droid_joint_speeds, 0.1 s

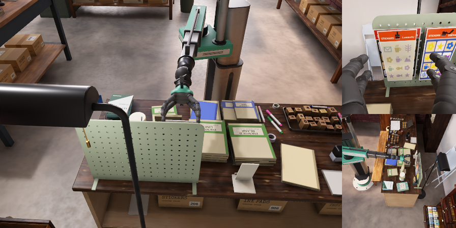R joints -67 103 118 39 -9 51, 391 881 242, 29 95 -12, 96 -29 -1, 118, tips 18 -67 147, 18 67 147, -18 67 147, -18 -68 147. Torso joints 738. Camera 580 1567 888, -16 -73 -67, -98 22 0

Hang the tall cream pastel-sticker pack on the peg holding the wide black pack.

[0.02, -0.027, -0.028, 0.10, 0.00, -0.10, 0.07, 0.000, 0.000, 0.000, 0.000, 0.000, 0.000, 0.000, 0.000, 0.000, 0.000, 0.000, 0.000, 0.000]
